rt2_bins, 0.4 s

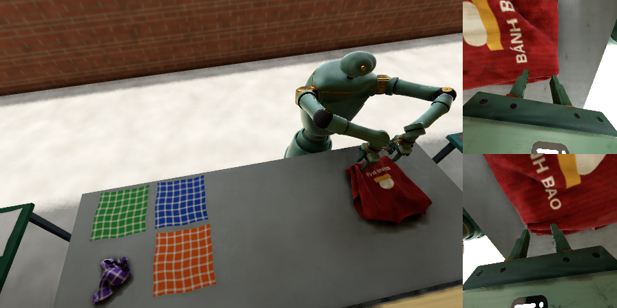R 519 -35 911, 1 -1 -100, 100 -9 1, 43. L 508 155 914, 0 0 -100, -97 25 0, 43. Base. Camera 1113 -840 1955, -62 8 -78, 19 98 -4

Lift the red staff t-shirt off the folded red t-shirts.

0 128 128 120 128 128 128 155 128 128 120 128 128 128 155 128 128 128
